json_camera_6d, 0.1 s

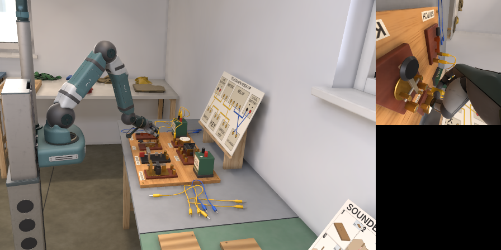R -154 58 1845, 76 60 25, -2 -36 93, 1, tips 18 35 106, 19 56 108, 7 46 62. Base. Camera 755, 7 -94 -33
{"arm": {"position": [-0.154, 0.058, 1.845], "rotation": [-0.654, 0.712, 0.256, -0.023, -0.357, 0.934], "gripper": 0.001, "thumb": [0.018, 0.035, 0.106], "index": [0.019, 0.056, 0.108], "middle": [0.007, 0.046, 0.062]}, "base": [0.000, 0.000, 0.000]}

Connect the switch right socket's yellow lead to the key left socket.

{"arm": {"position": [-0.155, 0.060, 1.845], "rotation": [-0.654, 0.712, 0.256, -0.022, -0.355, 0.935], "gripper": 0.000, "thumb": [0.019, 0.049, 0.098], "index": [0.022, 0.041, 0.097], "middle": [0.007, 0.046, 0.062]}, "base": [0.000, 0.000, 0.000]}
